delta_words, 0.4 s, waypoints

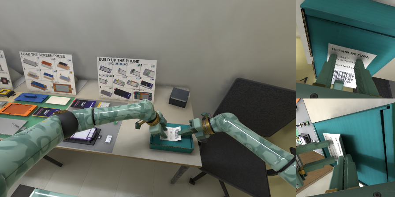R 169 560 291, -76 64 9, 64 77 -8, 0. L 89 569 300, 50 86 -6, 11 0 99, 33. Base. Camera 649, 0 72 70, 100 0 0

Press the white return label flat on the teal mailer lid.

R right 0 open 13 L down 3 tipaway 0 B500500500
